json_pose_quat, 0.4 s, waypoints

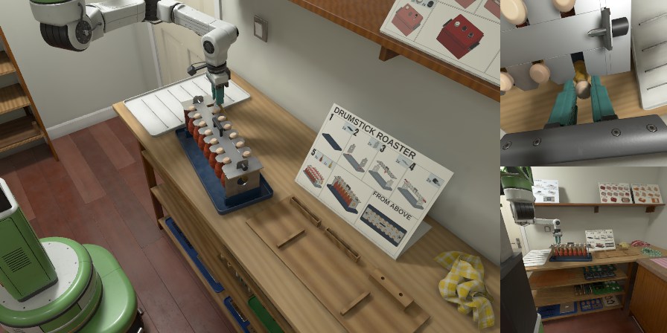R 731 -160 1071, 1 4 -100, 23 97 5, 23. Base. Camera 31 -1208 1905, 46 57 -68, 78 -63 0
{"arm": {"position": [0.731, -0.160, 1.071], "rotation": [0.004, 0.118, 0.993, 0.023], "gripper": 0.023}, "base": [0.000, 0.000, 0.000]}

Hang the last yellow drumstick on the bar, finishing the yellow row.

{"arm": {"position": [0.700, -0.153, 1.066], "rotation": [0.008, 0.119, 0.992, 0.048], "gripper": 0.033}}
